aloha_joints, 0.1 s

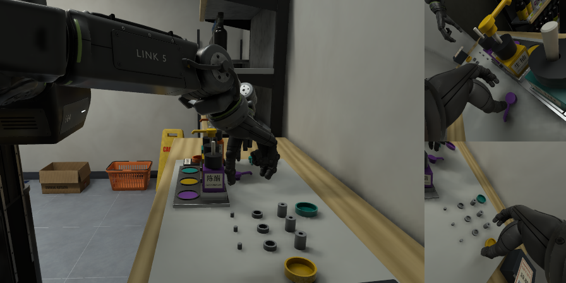R joints 118 75 -122 116 80 -47 24, 501 -291 1034, 0 0 -100, 93 38 0, 59, tips 13 3 104, 20 75 105, 5 75 105, -8 33 55, -18 32 50. L joints 85 31 -98 66 128 -70 -81, 560 108 952, -1 0 -100, 29 96 0, 42, tips 12 -12 104, 20 -66 105, 6 -67 105, -8 -34 55, -18 -33 50. Torso joints 750. Base. Camera 379 -780 1217, 11 96 -24, 99 -11 0
[1.491, 0.532, -1.705, 1.152, 2.232, -1.224, -1.415, 0.52, 0.012, -0.012, 0.104, 0.020, -0.066, 0.105, 0.006, -0.067, 0.105, -0.008, -0.034, 0.055, -0.018, -0.033, 0.050, 2.067, 1.301, -2.133, 2.031, 1.399, -0.828, 0.413, 0.73, 0.013, 0.003, 0.104, 0.020, 0.075, 0.105, 0.005, 0.075, 0.105, -0.008, 0.033, 0.055, -0.018, 0.032, 0.050, 0.750, 0.000, 0.000, 0.000]

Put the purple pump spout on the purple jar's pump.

[1.452, 0.519, -1.704, 1.127, 2.216, -1.207, -1.453, 0.51, 0.013, -0.012, 0.104, 0.020, -0.067, 0.105, 0.006, -0.067, 0.105, -0.008, -0.034, 0.056, -0.018, -0.033, 0.050, 2.068, 1.301, -2.132, 2.032, 1.400, -0.829, 0.412, 0.74, 0.013, 0.003, 0.104, 0.020, 0.075, 0.105, 0.005, 0.074, 0.105, -0.008, 0.033, 0.055, -0.017, 0.032, 0.050, 0.750, 0.000, 0.000, 0.000]
